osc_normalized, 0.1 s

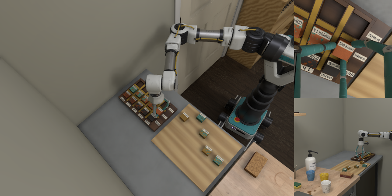R 573 -458 39, 0 2 -100, 18 98 2, 40, tips 0 -23 198, 24 13 199, -24 14 199. Base. Camera 965 -90 1145, -33 -37 -87, -61 79 -11

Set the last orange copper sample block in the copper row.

[0.000, 0.000, 0.000, 0.000, 0.000, 0.000, 0.71, 0.000, -0.011, 0.001, 0.045, 0.012, 0.012, -0.048, 0.010, 0.012, 0.000, 0.000, 0.000]
